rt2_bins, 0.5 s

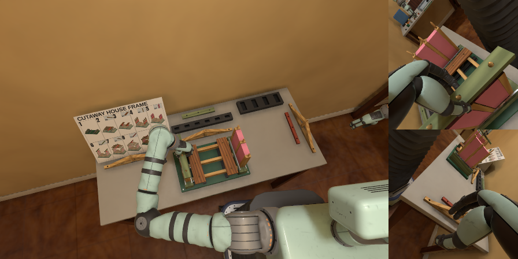R 439 -443 192, 0 0 -100, 1 100 0, 41, tips 13 12 105, 17 66 105, 4 66 105. L 345 402 254, -7 13 -99, -11 99 13, 23, tips 14 -16 106, 18 -52 104, 3 -51 103. Base. Camera 35 364 1175, 42 -2 -91, -8 -100 -2

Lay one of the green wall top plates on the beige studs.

0 128 128 128 128 128 128 125 128 128 128 128 128 128 128 128 128 128 128 120 128 128 128 229 128 129 128 128 124 129 128 125 130 128 128 128
